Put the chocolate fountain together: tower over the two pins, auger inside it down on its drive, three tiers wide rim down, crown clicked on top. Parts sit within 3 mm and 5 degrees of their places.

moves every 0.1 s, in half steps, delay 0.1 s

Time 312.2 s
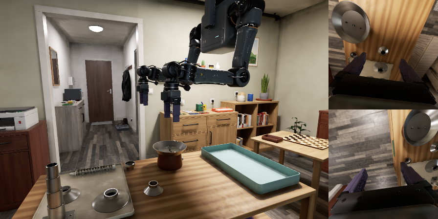C509 R465534534500600500535500406094e542490580 L507541440500600500534500406094e592493471

hold
B500499502
B500497508
B500494516
B500490525
B500487532
B501484539
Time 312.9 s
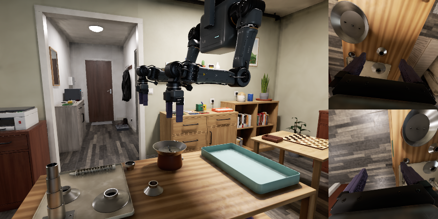C509 R464534531500600500539500408094e539490580 L511541438500600500539500408094e595493473

B501481547
B501479553
B501477559
B501475564
B501473569
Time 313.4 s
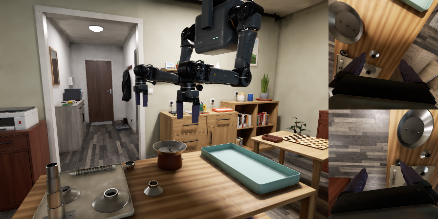C509 R463534514500600500558500418094e525490578 L529541434500600500557500418094e604493488

B502471572
B502470575
B502469578
B502468580
B502468581
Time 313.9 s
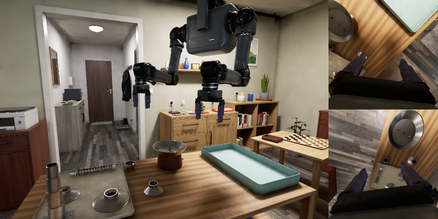C509 R468534492500600500579500438094e508490571 L554541434500600500579500438094e610493508

B502468581
B502469580
B502469577
B502470575
B502471572
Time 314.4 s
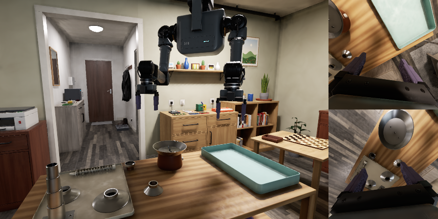C509 R478534473500600500593500463094e496490561 L576541441500600500593500462094e610493525

B502473568
B501475564
B501477559
B501479552
B501482546
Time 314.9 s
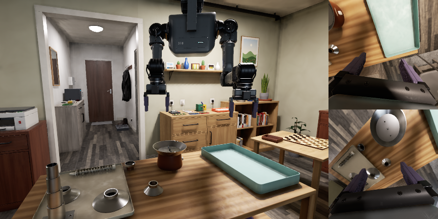C509 R491534459500600500599500488094e486490548 L595541453500600500599500488094e606493543

B500485539
B500488532
B500490524
B500493516
B500497507
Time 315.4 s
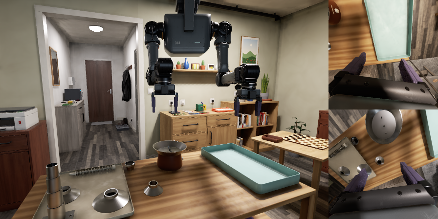C509 R500534452500600500600500502094e483490540 L603541462500600500600500502094e602493552

hold
hold
hold
hold
E491499
